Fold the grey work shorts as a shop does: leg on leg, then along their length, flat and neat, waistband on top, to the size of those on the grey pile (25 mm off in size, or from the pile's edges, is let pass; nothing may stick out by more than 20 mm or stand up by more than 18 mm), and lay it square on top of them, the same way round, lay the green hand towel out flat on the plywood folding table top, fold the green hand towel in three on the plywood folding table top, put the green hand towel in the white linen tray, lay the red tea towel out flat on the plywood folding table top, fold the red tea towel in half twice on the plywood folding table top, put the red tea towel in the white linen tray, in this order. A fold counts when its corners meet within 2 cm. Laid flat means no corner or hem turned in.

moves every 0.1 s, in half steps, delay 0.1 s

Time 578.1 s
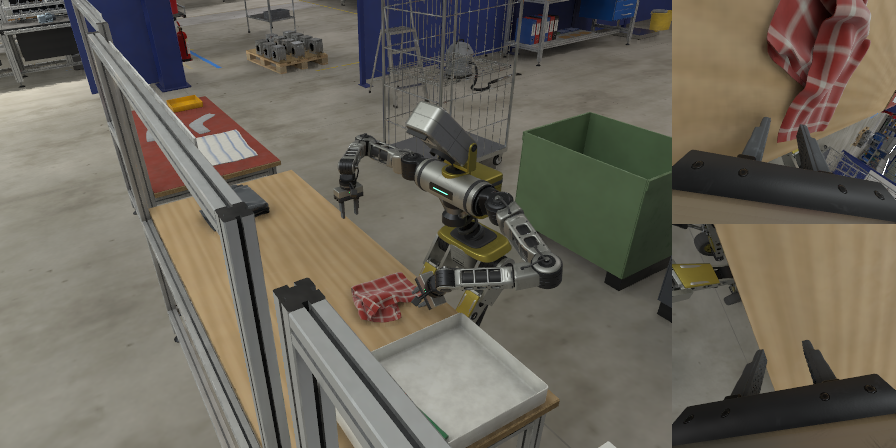C530 R500768718500600500412500453050e519721787 L555787605470577557464436568037e643733565

L502498508487500494497
L504498515476500486500e476486493
L503498517472500484500
L504500515471500485500
L505500513473500486500
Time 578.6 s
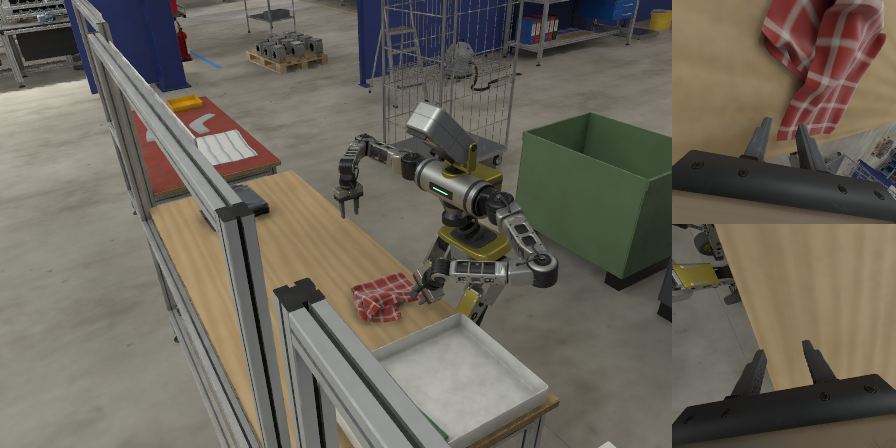C530 R500768718500600500412500453050e519720787 L556787607476586545459449576034e638731564

L505498513473500486500
L505500513471500485497
L505500513471498485500
L505500513472498484500
L507502512474500485500
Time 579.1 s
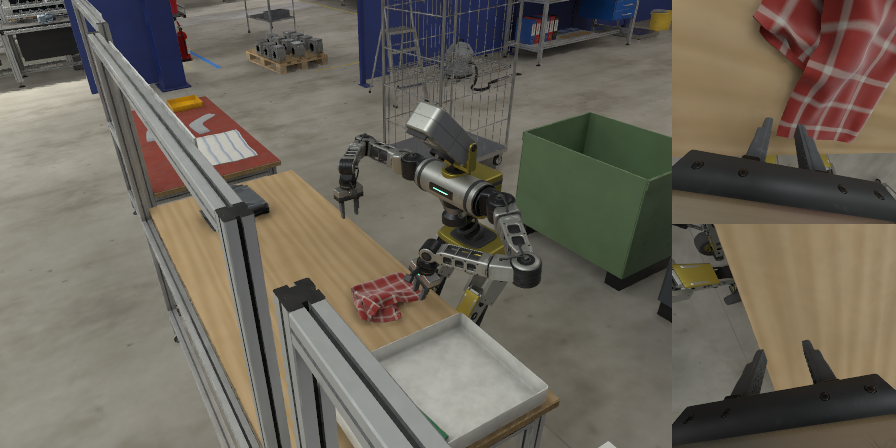C530 R500768718500600500412500453050e519721787 L558787611489597520453477586031e625730563

L507514512475500487500
L507524512479500488500
L504518508
L503506502497500498500
hold
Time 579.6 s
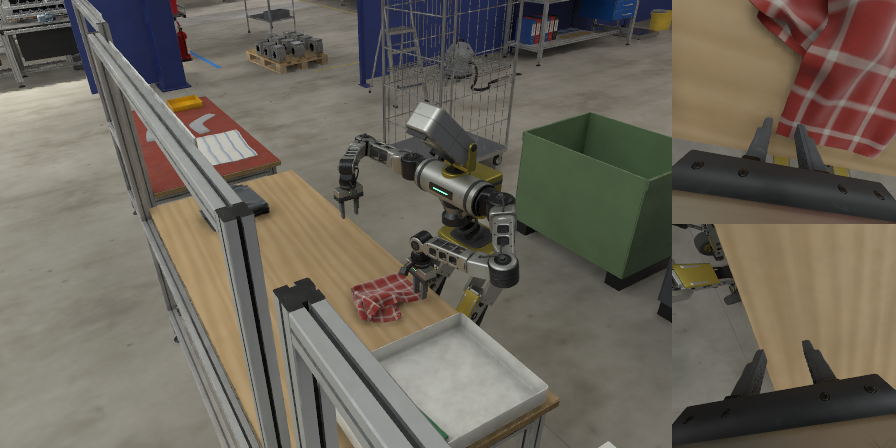C530 R500768718500600500412500453050e519721787 L559791614500600500452500588031e612731565

hold
hold
L500504500
L500508500
L500508500
L499508502502502501500
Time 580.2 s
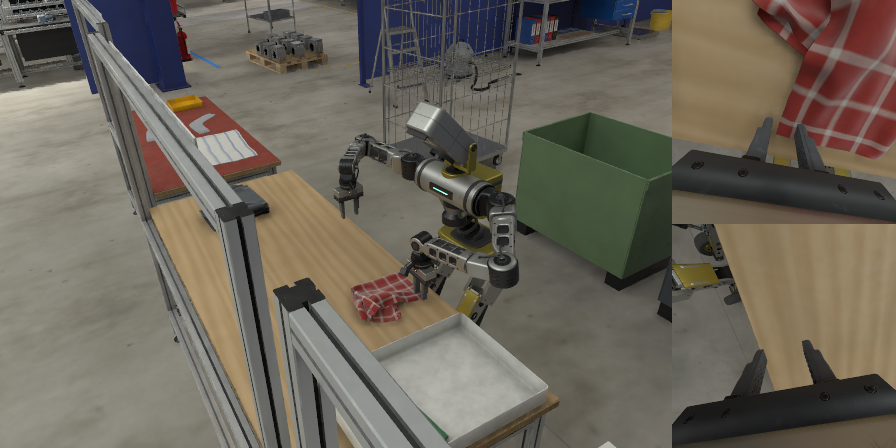C530 R500768718500600500412500453050e519721787 L559791614500600500452500588031e612731565

L499508502
L500508500
L500506500
L500508500
L500510500
